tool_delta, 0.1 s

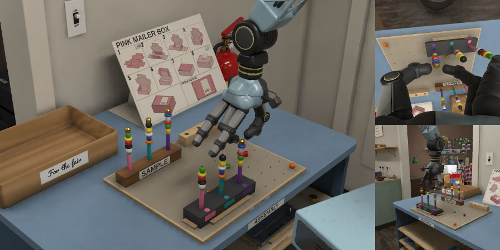R 146 737 1253, -6 100 -5, -78 -8 -62, 22, tips 0 -24 157, 30 123 158, 0 21 160, -30 124 157. Camera 919, 1 49 87, 100 -1 0

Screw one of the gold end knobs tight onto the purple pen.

R501500501500505448499t500501500i500502498m500500500r500500500
